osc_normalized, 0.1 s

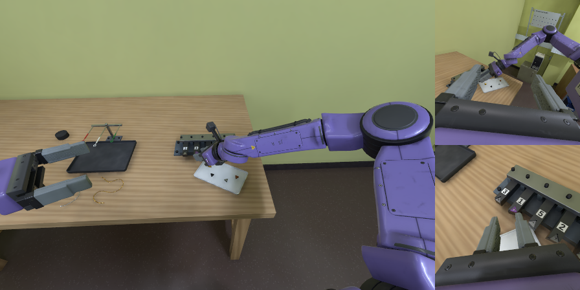R 609 -66 73, 61 45 -65, 59 -80 0, 30. L 420 192 311, 27 -96 -7, -96 -27 3, 94. Camera 130 -18 598, 69 -16 -70, -23 -97 0

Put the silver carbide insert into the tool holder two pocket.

[-0.100, -0.089, -0.013, 0.001, 0.009, -0.028, 0.36, 0.000, 0.000, 0.000, 0.000, 0.000, 0.000, -1.00]
